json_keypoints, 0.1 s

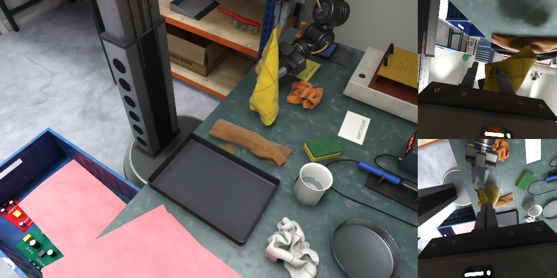R 405 14 349, 0 9 -100, 100 0 0, 2. L 372 62 129, -42 -83 -37, 89 -45 -1, 40. Base. Camera 637 -634 741, -35 51 -79, 83 56 0
{"right": {"points": [404.7, 3.2, 468.7, 394.0, 14.2, 349.2, 416.0, 14.1, 349.2]}, "left": {"points": [422.1, 161.2, 174.1, 399.1, 48.2, 129.1, 345.0, 75.2, 129.4]}, "base": [0.0, 0.0, 0.000]}

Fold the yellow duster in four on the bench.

{"right": {"points": [404.6, 3.4, 468.8, 394.9, 14.4, 349.3, 414.9, 14.3, 349.3]}, "left": {"points": [419.5, 157.6, 173.0, 396.7, 44.6, 127.9, 342.7, 71.6, 128.2]}, "base": [-0.1, 0.0, 0.000]}
